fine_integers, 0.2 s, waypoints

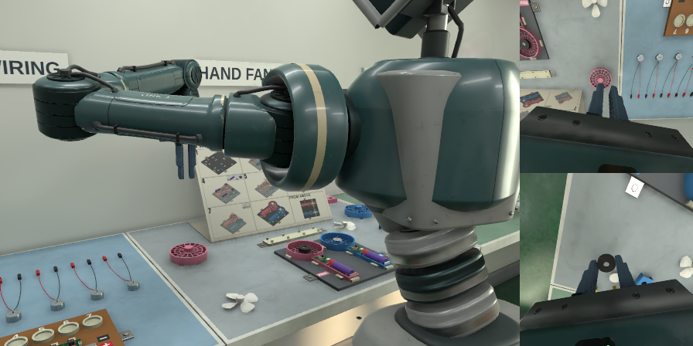R 362 -275 59, 1 1 -100, 63 78 1, 31. L 380 328 232, 1 0 -100, 0 100 0, 12. Base. Camera -486 440 417, 93 -30 -21, -31 -95 1
36212,-27494,5927,10492,29566,108,3126,37984,32762,23239,25,31346,11,1158,0,0,0

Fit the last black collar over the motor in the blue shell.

37481,-22287,6927,8669,30155,112,2640,37998,32772,23222,26,31346,2,1158,-9,10,2
